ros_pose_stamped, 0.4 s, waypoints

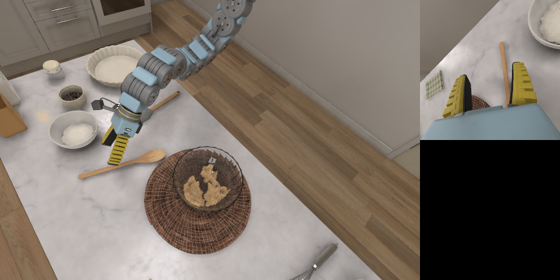R 769 -145 103, 67 -17 -72, -56 -75 -35, 81. Base. Camera 983 197 720, -55 -12 -83, -40 91 13
pose: {position: {x: 0.7695, y: -0.1448, z: 0.1029}, orientation: {x: -0.860, y: 0.350, z: -0.368, w: 0.054}}
gripper: {position: 0.0812}
base: {forward: 0.0000, left: 0.0000, turn_left: 0.000}

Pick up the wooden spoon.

pose: {position: {x: 0.7615, y: -0.1397, z: 0.0620}, orientation: {x: -0.913, y: 0.370, z: -0.169, w: 0.022}}
gripper: {position: 0.0239}
base: {forward: 0.0001, left: 0.0001, turn_left: 0.000}
